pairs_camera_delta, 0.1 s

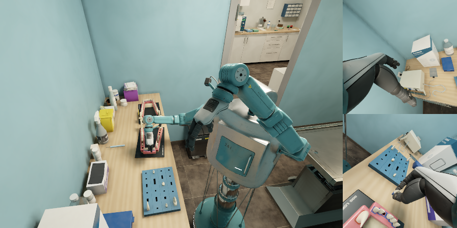R -146 259 1336, 0 81 58, 4 58 -81, 1, tips 15 35 125, 16 57 126, 7 44 68. L 97 76 604, -5 84 54, 68 -37 63, 96, tips 15 12 123, 21 -106 124, 4 -106 125. Base. Camera 1108, -1 -81 -58

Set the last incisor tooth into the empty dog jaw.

R: position x=-14 y=-14 z=+36 rotation rx=+0.4 ry=+1.0 rz=+0.3 grip=-1 thumb thumb_x=+1 thumb_y=+7 thumb_z=-2 index index_x=+1 index_y=-6 index_z=-2 middle middle_x=+0 middle_y=+0 middle_z=+0 | L: position x=+0 y=+0 z=+0 | base forward=+0 left=+0 turn_left=+0.0
